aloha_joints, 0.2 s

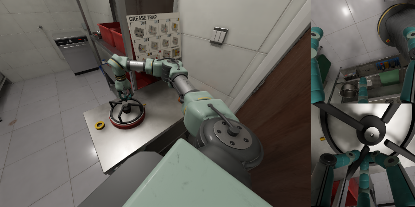R joints 86 42 -86 77 -129 110 144, 583 -304 130, 0 0 -100, 82 57 0, 3, tips 0 -14 145, 6 5 144, -4 5 145. L joints 105 64 -84 117 -123 131 -83, 405 330 271, 0 0 -100, 0 -100 0, 142, tips 0 82 147, 71 -41 147, -71 -41 147. Torso joints 361. Base. Head -47 45. Camera 84 -60 598, 49 -52 -71, -73 -69 0
[1.827, 1.120, -1.470, 2.037, -2.145, 2.278, -1.445, 1.00, 0.000, 0.082, 0.147, 0.071, -0.041, 0.147, -0.071, -0.041, 0.147, 1.502, 0.731, -1.496, 1.344, -2.254, 1.924, 2.522, 0.02, 0.000, -0.014, 0.145, 0.006, 0.005, 0.144, -0.004, 0.005, 0.145, 0.361, 0.000, 0.000, 0.000, -0.814, 0.779]

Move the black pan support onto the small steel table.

[1.827, 1.123, -1.469, 2.040, -2.145, 2.278, -1.444, 1.00, 0.000, 0.082, 0.147, 0.071, -0.041, 0.147, -0.071, -0.041, 0.147, 1.594, 0.734, -1.498, 1.454, -2.247, 2.030, 2.575, 0.35, 0.000, 0.021, 0.118, -0.032, -0.018, 0.099, 0.035, -0.020, 0.096, 0.361, 0.000, 0.000, 0.000, -0.812, 0.779]
